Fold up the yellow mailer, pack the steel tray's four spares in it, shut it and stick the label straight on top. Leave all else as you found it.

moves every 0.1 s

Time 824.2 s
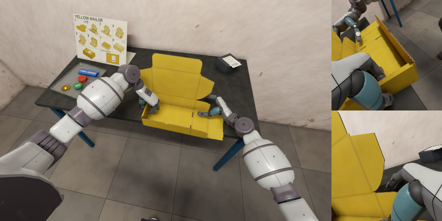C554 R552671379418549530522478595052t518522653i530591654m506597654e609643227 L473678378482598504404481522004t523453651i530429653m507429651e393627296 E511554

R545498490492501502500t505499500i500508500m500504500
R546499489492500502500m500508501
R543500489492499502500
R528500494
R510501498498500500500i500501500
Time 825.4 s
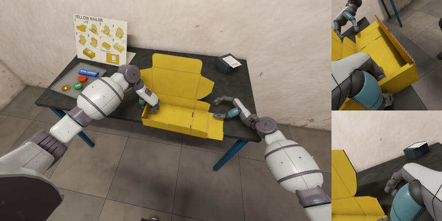C554 R570671374417550525523490597068t522514653i530602654m506602654e621636223 L473678378482598504404482522004t523453651i530429653m507429651e393627296 E511554

hold
Li499510497m500508496
Re507494502
Re514489504
Re516487505
R497497495499501500500t500504500i500497500m500497500
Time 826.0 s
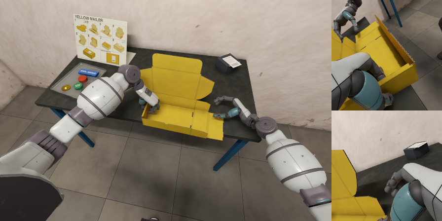C554 R570671374417550525523490597068t522514653i530602654m506602654e626632224 L473678378482598504404482522004t523453651i530429653m507429651e393627297 E511554

R492485486498503501500t500506500i500495500m500495500
R486475477497505501500i500495500
R484473473496505501500t500504500i500495500m500495500e531471481
R483473472496505502500t500504500i500495500m500495500
R482475473496505502500i500495500m500495500
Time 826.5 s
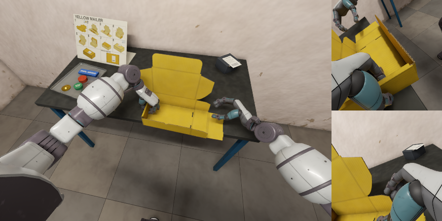C554 R564660363418550529530495595055t522520653i530595654m506596654e637622215 L473678378482598504404482522004t523453651i530429653m507429651e393627297 E511554

R473478473496507502500t500503500i500495500m500495500
R462482472496509502500t500503500i500495500m500495500
R453490474497511502500t500504500i500496500m500495500e438546466
R448497479498511502500t500504500i500496500m500495500e440538474
R445502482498511502500t500504500i500496500m500496500e443531480
